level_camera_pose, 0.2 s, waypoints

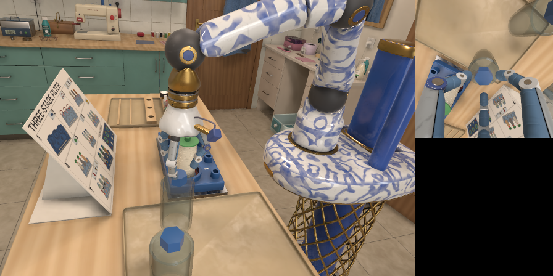R -31 363 518, 0 100 0, -95 0 -30, 50, tips 0 -33 147, 29 16 147, -28 16 147. Base. Camera 552, 4 49 87, 100 -9 0
R492591379500600500405500470050t500500500i500500500m500500500 B500500500

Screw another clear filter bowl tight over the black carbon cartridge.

R492593380500600500405500470050i500499499
